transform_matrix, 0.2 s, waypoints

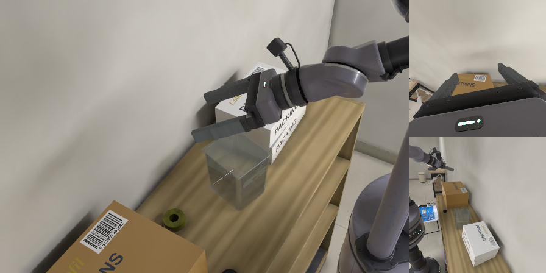R 183 448 1664, 29 87 -41, 92 -37 -12, 110. Camera -440 540 2250, 69 -9 -71, -20 -98 -7
matrix: 0.256 0.923 0.288 0.183 0.344 -0.365 0.865 0.448 0.904 -0.122 -0.410 1.664; gripper: 0.110

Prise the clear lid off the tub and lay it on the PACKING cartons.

matrix: 0.317 0.895 0.314 0.204 0.295 -0.407 0.865 0.427 0.902 -0.181 -0.393 1.656
